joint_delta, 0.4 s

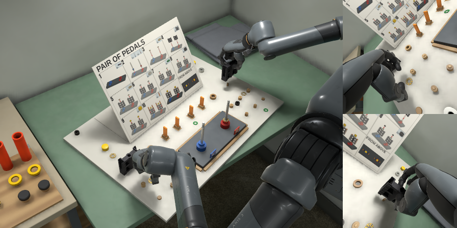R joints 29 77 -54 109 37 -44 59, 583 -328 109, 0 0 -100, 100 0 0, 7, tips 17 29 107, 25 60 109, 6 45 63, -13 42 57. L joints 1 58 -33 120 29 -49 30, 494 235 55, 0 0 -100, -94 35 0, 18, tips 17 -22 108, 26 -70 109, 6 -44 75, -13 -40 66. Torso joints 720. Base. Camera -31 740 1045, 46 -54 -71, -76 -66 0

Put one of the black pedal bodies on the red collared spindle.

R503498501509498488505493t501507498i500492495m500500500r500500500 L500494496493495504499501t500501500i500500500m500500500r500500499 B500500500
